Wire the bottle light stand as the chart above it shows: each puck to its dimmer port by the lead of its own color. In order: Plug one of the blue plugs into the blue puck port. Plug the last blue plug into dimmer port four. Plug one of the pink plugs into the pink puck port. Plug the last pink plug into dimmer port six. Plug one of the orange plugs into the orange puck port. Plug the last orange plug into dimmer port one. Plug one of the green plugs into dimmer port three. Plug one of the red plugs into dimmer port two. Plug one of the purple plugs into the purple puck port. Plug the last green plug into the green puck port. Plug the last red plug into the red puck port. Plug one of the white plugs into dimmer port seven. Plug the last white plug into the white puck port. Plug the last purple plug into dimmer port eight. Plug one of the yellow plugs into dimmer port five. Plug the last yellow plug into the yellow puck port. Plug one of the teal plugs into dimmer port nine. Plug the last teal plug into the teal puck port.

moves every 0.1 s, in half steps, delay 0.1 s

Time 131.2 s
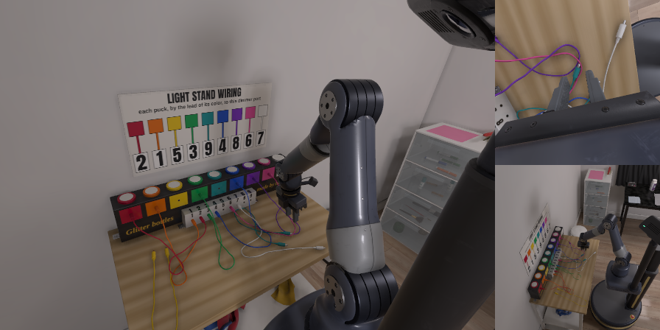C529 R553659432521597511547501412030e551535375

R599534447498562502500
R588534453500548502500
R567532464500532502500
R541530478500516500500
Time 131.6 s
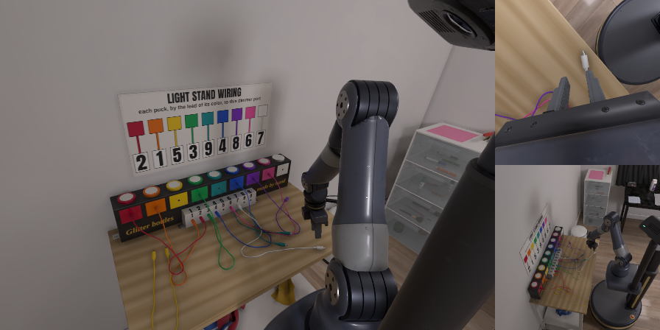C529 R573667421521598502507500400030e560536377

R517522491
R506510497
hold
hold
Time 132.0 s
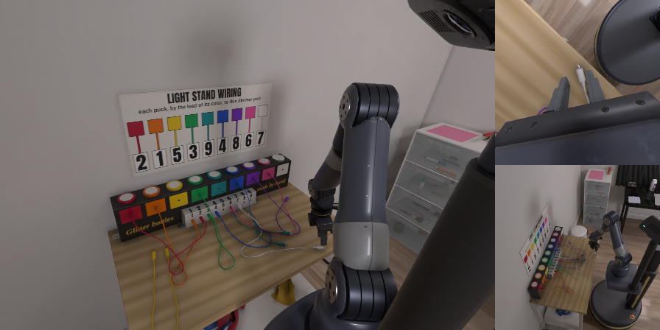C529 R577671419521598501503500400030e563538381

R498508498500500500500
R495520497500502500500
R493530495
R495534495500502500500
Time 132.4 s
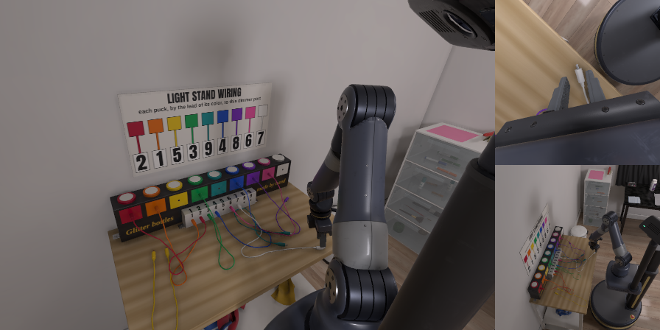C529 R576674419521598501502500400030e563539383

R498532498
R500524500
R500514500
hold
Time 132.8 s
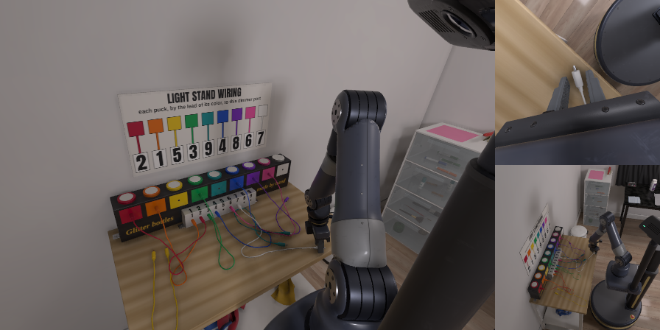C529 R576680418521598500501500400030e563543389

hold
R500498498500500500470
hold
hold
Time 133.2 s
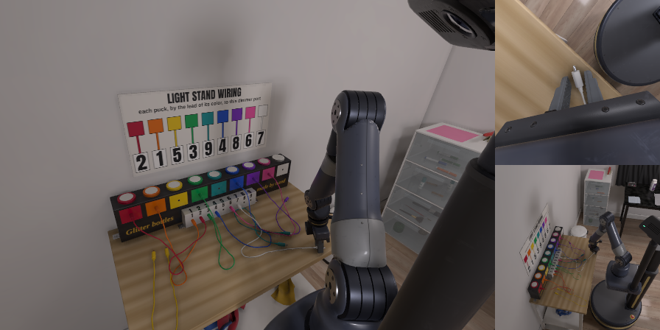C529 R576680418521598500501500400021e563543389

hold
hold
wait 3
R502482498
R502462500500498500500
